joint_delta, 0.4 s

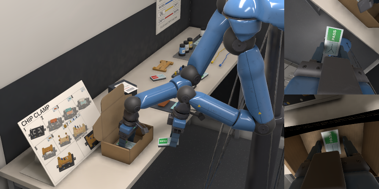R joints -38 28 60 -9 -82 62, 520 90 18, 16 -7 -98, -39 -92 0, 72. L joints -5 -26 140 -1 -103 5, 303 200 130, 20 0 -98, 0 -100 0, 49. Torso joints 830. Base. Camera 280 1666 1160, 9 -87 -48, -99 -10 -1

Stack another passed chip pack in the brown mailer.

R497490550500460497500 L499499501500500500496 B500500500
